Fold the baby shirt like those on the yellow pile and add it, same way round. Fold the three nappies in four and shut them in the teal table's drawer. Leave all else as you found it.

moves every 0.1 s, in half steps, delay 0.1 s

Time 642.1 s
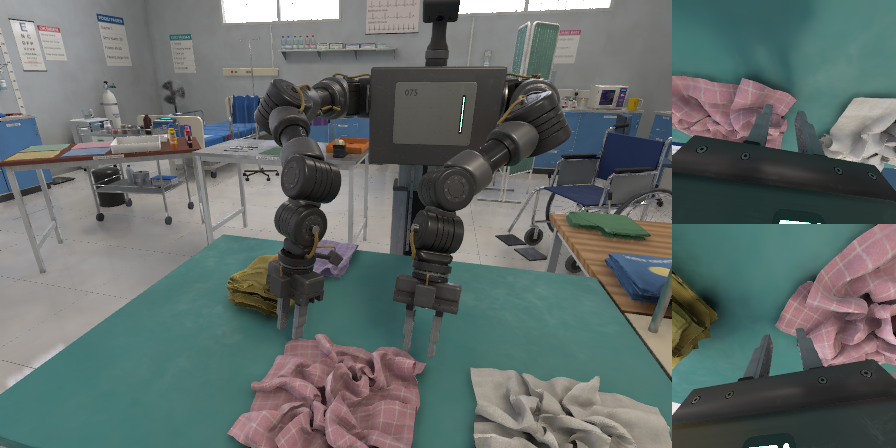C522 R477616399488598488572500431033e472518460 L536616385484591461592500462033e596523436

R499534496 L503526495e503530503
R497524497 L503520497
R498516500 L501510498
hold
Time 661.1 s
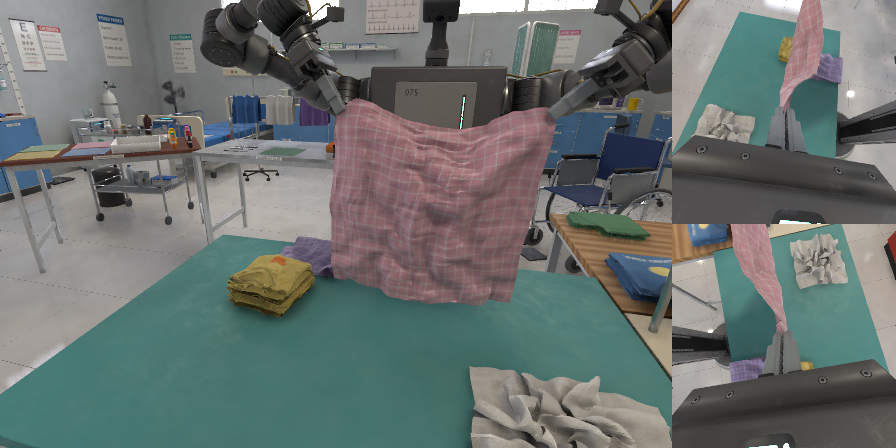C522 R503516437551583475470490405002e432480502 L590516413428569510523510597002e683492446

hold
hold
hold
hold
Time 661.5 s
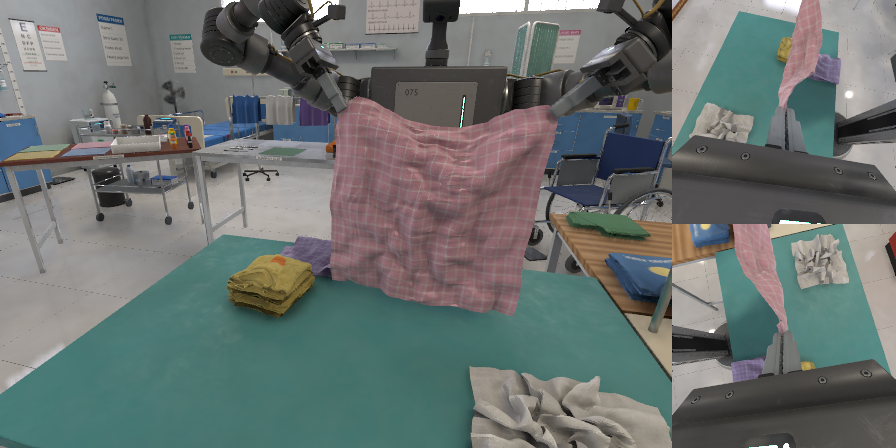C522 R503516438551583476470490405002e432479502 L590515414428569510523509597002e683492446

hold
R502496501
hold
hold
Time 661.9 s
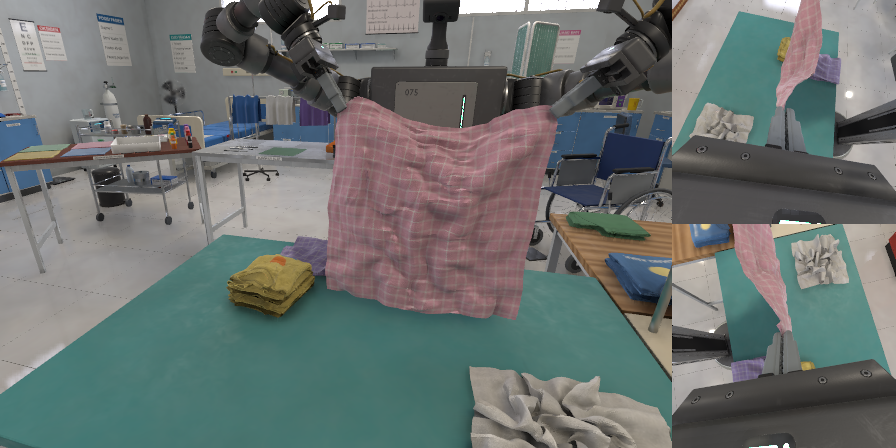C522 R504516438551583476470490405002e432479502 L590515414428569510523510597002e683492446

hold
hold
E500498
E500488
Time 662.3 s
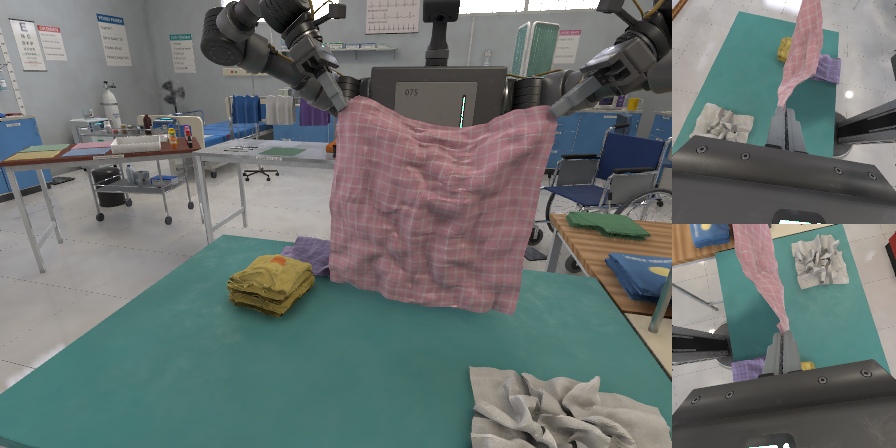C522 R504515438551583476470490405002e432479502 L590515414428569510523510597002e683492446

E500477
E500475
hold
hold
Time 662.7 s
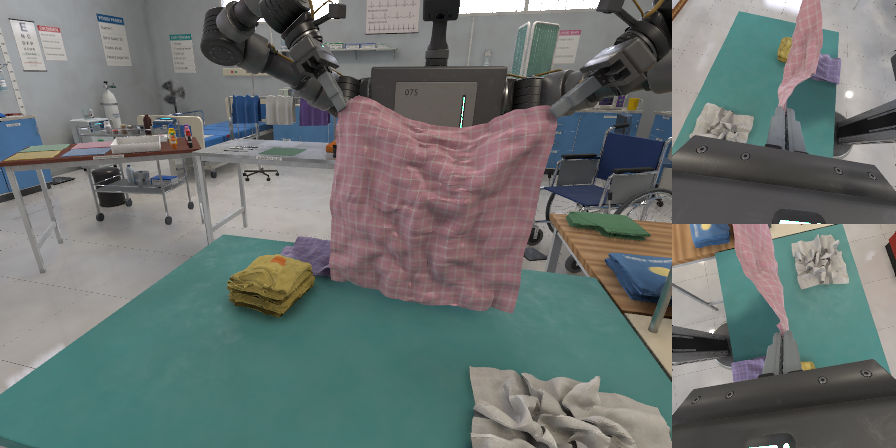C522 R504515438551583476470490405002e432479502 L590515414428569510523510597002e683492446

hold
hold
hold
hold
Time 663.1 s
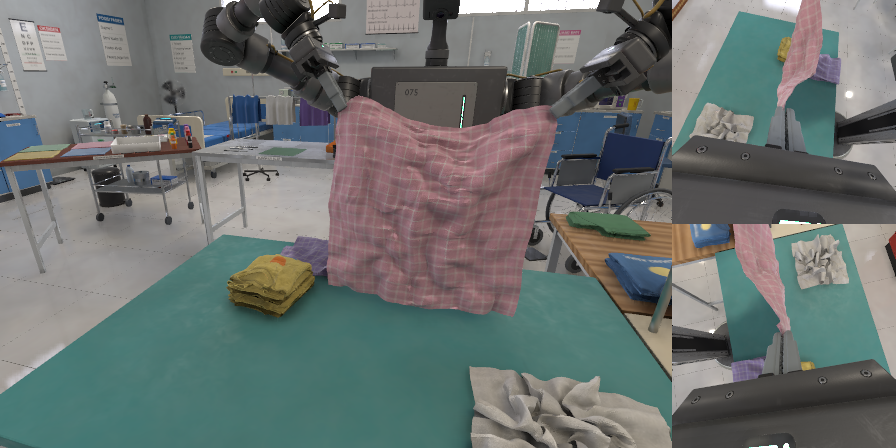C522 R504515438551583476470490405002e432479502 L590515414428569510523510597002e683492446

hold
hold
hold
hold
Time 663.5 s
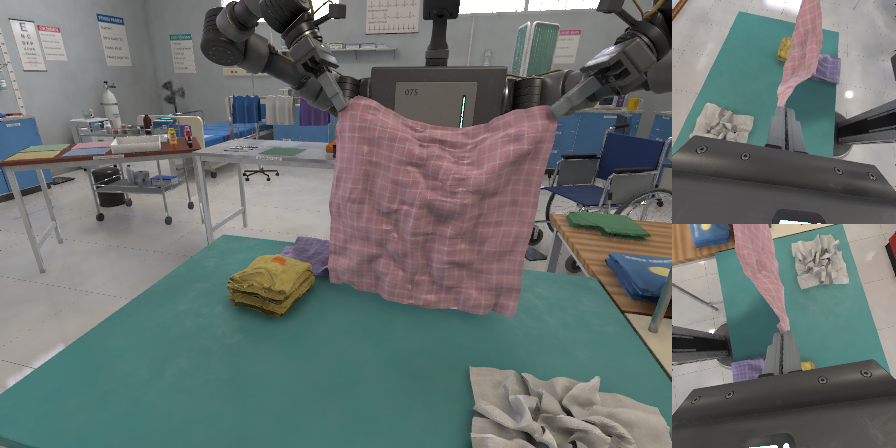C522 R504515438551583476470490405002e432479502 L590515414428569510523510597002e683492446

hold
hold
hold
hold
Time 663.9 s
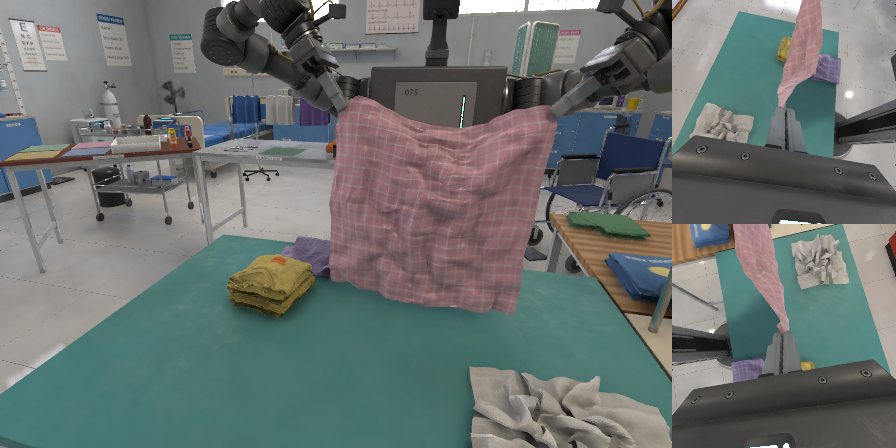C522 R504515438551583476470490405002e432479502 L590515414428569510523510597002e683492446

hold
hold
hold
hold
